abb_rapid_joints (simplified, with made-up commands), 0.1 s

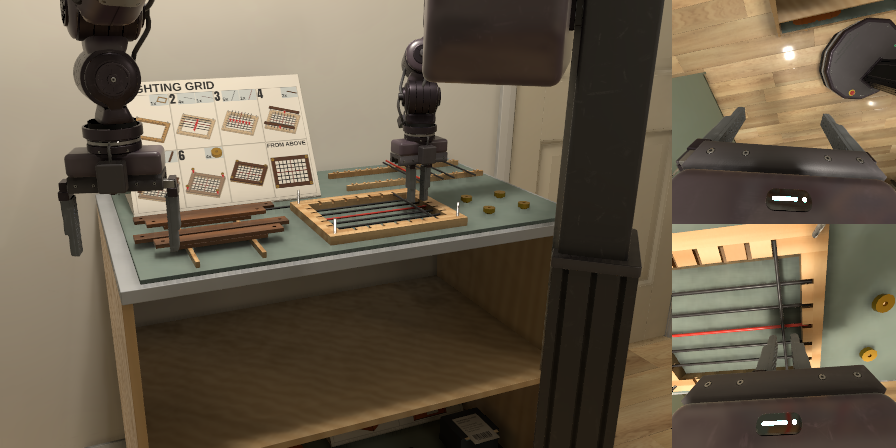R joints 52 91 -99 122 -47 -22 -21, 244 -368 51, 0 0 -100, -73 -68 0, 19. L joints 107 60 -128 103 -65 3 -111, 450 328 162, 0 0 -100, -88 -47 0, 110. Torso joints 829. Base. Camera -87 990 463, 34 -88 -32, -94 -35 0
T_ROB_R: MoveAbsJ [51.5,91.0,-99.1,122.1,-46.7,-22.3,-20.8], v10, fine, tool0;
T_ROB_R: g_MoveTo 18.8;
T_ROB_L: MoveAbsJ [106.7,59.6,-128.3,102.9,-65.1,3.0,-111.1], v10, fine, tool0;
T_ROB_L: g_MoveTo 110.0;
Set_torso [828.9];
Set_base [0.0,0.0,0.0];

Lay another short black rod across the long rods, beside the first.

T_ROB_R: MoveAbsJ [53.5,96.1,-96.1,125.6,-51.4,-19.7,-20.5], v300, fine, tool0;
Set_base [0.0,0.2,0.0];
